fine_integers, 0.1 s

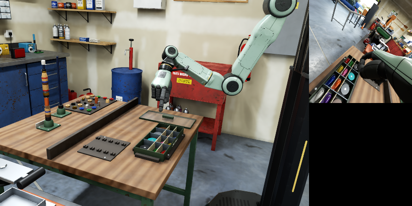R 552 148 179, 1 4 -100, 16 99 4, 0, tips 42 93 113, 37 132 145, 7 48 77, -14 45 71. Base. Camera 396 1270 562, 16 -93 -32, -98 -19 5
55188,14772,17912,2460,31248,676,0,4179,9282,11324,3662,13170,14474,707,4800,7742,-1350,4531,7078,0,0,0

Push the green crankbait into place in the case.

55329,15700,18502,2463,31241,781,0,4175,9305,11350,3645,13151,14507,706,4802,7735,-1352,4523,7078,-2,0,1
